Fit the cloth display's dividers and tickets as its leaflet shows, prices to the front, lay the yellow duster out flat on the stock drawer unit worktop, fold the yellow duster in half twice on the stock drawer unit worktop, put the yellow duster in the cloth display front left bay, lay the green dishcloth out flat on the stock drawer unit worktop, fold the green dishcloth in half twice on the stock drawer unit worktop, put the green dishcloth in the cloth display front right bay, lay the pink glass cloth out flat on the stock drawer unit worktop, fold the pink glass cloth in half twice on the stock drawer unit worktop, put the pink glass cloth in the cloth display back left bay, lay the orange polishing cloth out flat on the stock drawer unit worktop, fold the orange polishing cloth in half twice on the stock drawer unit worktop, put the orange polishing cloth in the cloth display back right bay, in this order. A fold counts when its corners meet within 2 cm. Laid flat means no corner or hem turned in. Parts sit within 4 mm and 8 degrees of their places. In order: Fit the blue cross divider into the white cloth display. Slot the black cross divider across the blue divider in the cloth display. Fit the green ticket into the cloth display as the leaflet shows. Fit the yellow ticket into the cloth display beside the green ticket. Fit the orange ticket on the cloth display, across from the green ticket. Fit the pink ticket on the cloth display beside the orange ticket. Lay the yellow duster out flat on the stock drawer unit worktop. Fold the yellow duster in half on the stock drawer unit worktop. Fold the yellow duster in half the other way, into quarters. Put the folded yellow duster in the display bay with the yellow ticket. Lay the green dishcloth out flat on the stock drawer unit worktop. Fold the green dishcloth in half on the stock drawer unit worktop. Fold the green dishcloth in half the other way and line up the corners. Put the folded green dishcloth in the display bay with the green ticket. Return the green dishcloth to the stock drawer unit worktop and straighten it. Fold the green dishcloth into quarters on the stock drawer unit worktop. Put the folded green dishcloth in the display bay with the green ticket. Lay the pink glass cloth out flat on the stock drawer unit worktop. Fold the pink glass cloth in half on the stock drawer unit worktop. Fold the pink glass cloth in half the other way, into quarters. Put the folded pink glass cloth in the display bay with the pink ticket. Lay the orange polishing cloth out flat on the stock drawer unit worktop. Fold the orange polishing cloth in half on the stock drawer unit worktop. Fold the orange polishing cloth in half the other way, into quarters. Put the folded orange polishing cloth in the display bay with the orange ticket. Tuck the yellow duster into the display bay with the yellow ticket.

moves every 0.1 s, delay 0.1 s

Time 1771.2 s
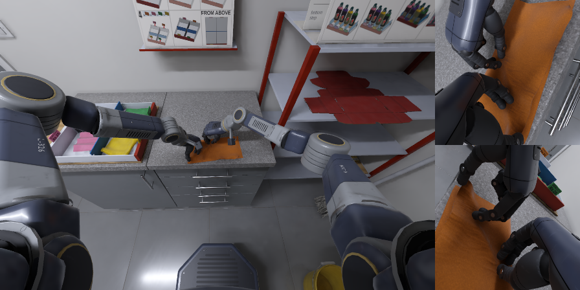C552 R491655376488599513402486516004t515538624i524556625m506557625r490540566l479539559e571587311 L471654353489598482452479415044t515483625i524423625m506423625r490460566l479461560e413547308 E500552

R501501499 L499500497
Rt501499500 L498500495
L497500494
L496500493
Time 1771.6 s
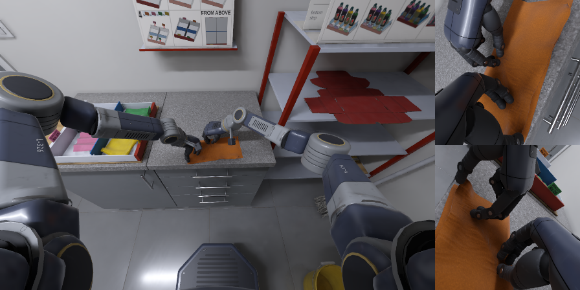C552 R491655376488599513402486516003t515538624i524556625m506557625r490540566l479539559e571587311 L471654352490598482452479415045t515483625i524423625m506423625r490460566l479461560e413547307 E500552

R500500498 L496500492i500501500
Rt500498501 L496500492
R500501499 L497500492
L497500492
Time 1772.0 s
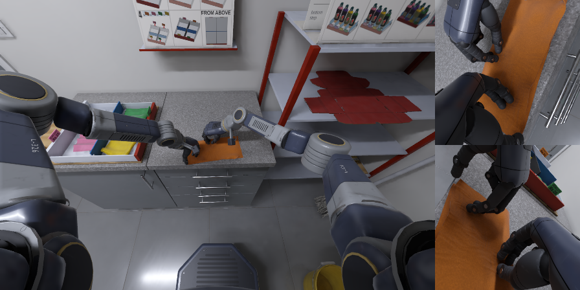C552 R491655375488599513402486516003t515538625i524556625m506557625r490540566l479539559e571587310 L469654349490598482452480415045t515483625i524422625m506423625r490460566l479461560e410546306 E500552

L497501492499500500500i499502500
R501501499t500498500 L497501492
L496500492
Rt499497500 L496500492
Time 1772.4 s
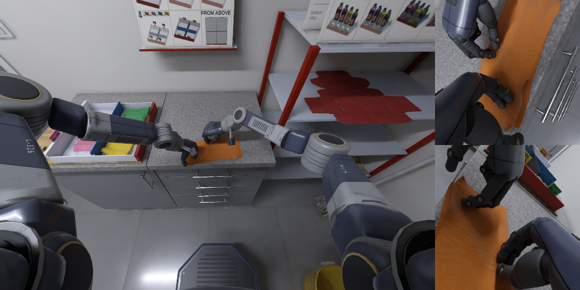C552 R491655375488599513402486516003t516538624i524556625m506557625r490540566l479539559e571588310 L467654346490598482452479415045t515483625i523422626m506423625r490460566l479461560e409546304 E500552

L496501492
L496501493i500502500
Rt499497501 L496500493
L497500492i501503500
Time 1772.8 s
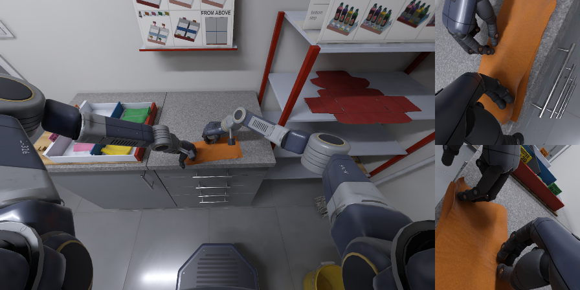C552 R491655375488599512402486516004t515538624i524556625m506557625r490540566l479539559e571588311 L466654344490598482452479415045t515483625i523422626m506423625r490460566l479461560e407545304 E500552

L497501493
L498501494
Rt499497501 L499500496i500502499
hold
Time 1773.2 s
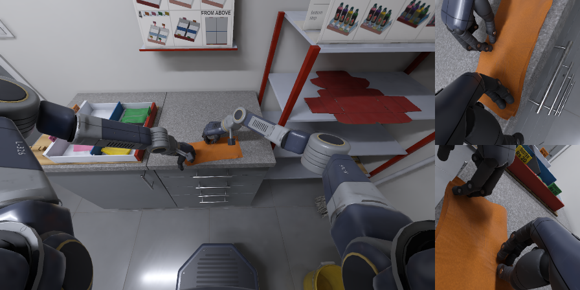C552 R491655375488599512402486516004t515538624i524556625m506557625r490540566l479539559e571588311 L465654342490598482452479415044t515483625i524424625m506423625r490460566l479461560e406545302 E500552

hold
Rt499496501 Li500499500
Li500498501
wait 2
Li500499500
R501499499t499495501i500501500m500501500
R501496499 Li499498500
R502492498t499493500i500504500m500503500
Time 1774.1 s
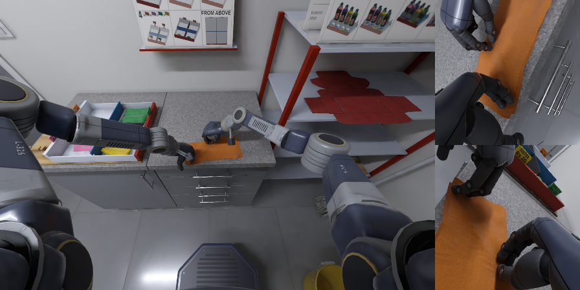C552 R491655375488599512402486516006t515536625i524556625m506557625r490540566l479539559e571587311 L465654342490598482452479415044t515483625i524424625m506423625r490460566l479461560e406545302 E500552

R504489495499499498500t500497499i500503500
R507490493497499496500i500504500m500504500 Li500498500
R510492490497499495500i500503500
R511494489497499495500t501498500i500504500m500504500
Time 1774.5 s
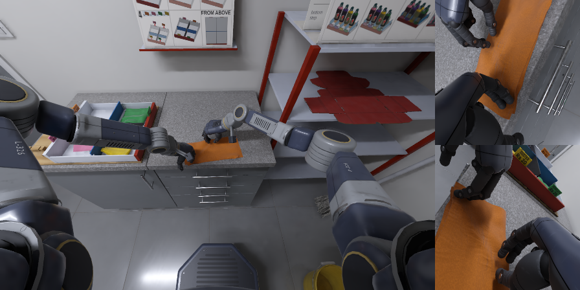C552 R494651373492599510402491516014t514531624i524560625m506561625r490540566l479539559e574583311 L465654342490598482452479415045t515483625i523423625m506423625r490460566l479461560e406545302 E500552

R512495489496498494500
R512495489496498494500t500496500i500504500m500504500e502487503 Li501498500
R511495488496498494500t500497500i500503500
R511495489496499494500t500496500i500505500m500504500 Li501499500
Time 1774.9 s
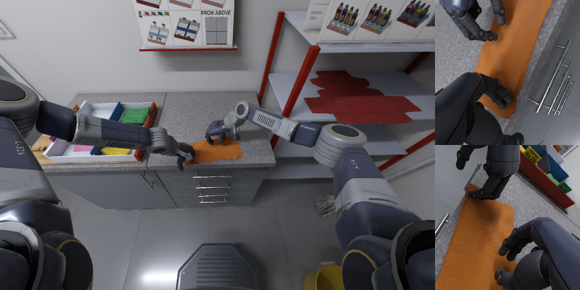C552 R499650369501600505401500513021t515529624i524565625m506565625r490540566l479539559e577579312 L465654342490598482452479415045t515483625i524423625m506423625r490460566l479461560e406545302 E500552

R512495489496499494500t500497500i500503500m500503500
R511495489497498494500t500495500i500504500m500505500
R511497488497498494500i500503500
R511498488498499494500t500495500i500505500m500505500
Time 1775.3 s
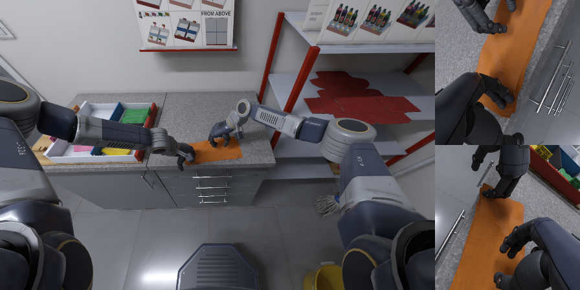C552 R504648365509600500401509511029t515525624i524569625m506569625r490540566l479539559e579576312 L465654342490598482452479415045t515483625i524423625m506423625r490460566l479461560e406546302 E500552

R512500488499499493500m500503500
R513501488499499493500t500495500i500504500m500504500 Li500500501
R513500489499499494500i500503500e503490501
R513501489499499494500t500495500i500504500m500504500
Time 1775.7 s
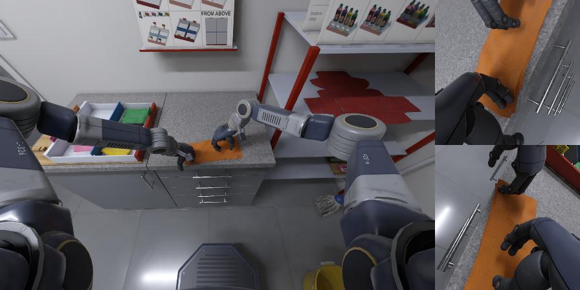C552 R509648360519598498402519509039t515520624i524574625m506574625r490540566l479539559e581572312 L465654342490598482452479415045t515483625i524423625m506423625r490460566l479461560e406546302 E500552

R512500489499499493500m500503500
R511500490499499494500t500497500i500503500m500503500 Li500499500
R509500492500499495500m500502500
R506500494
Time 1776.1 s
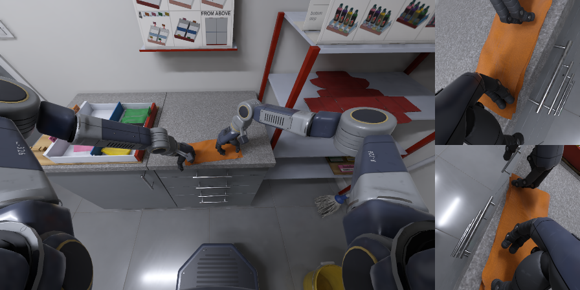C552 R515648355529596497405529507048t514515624i524578625m506578625r490540566l479539559e583567312 L465654342490598482452479415045t515483625i524423626m506423625r490460566l479461560e406545302 E500552

R502500496500500499500 Li499500499
hold
L500500499
hold
Li501499500
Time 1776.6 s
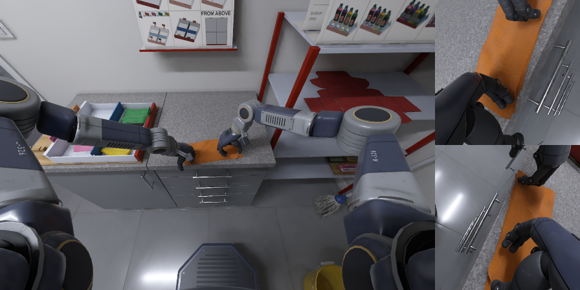C552 R516648354530595498405531507049t514515624i524579625m506579625r490540566l479539559e584567312 L465654342490598481452479415044t515483625i523423625m506423625r490460566l479461560e406545302 E500552

hold
R501501499
R503504501
R504506502 Li500500501
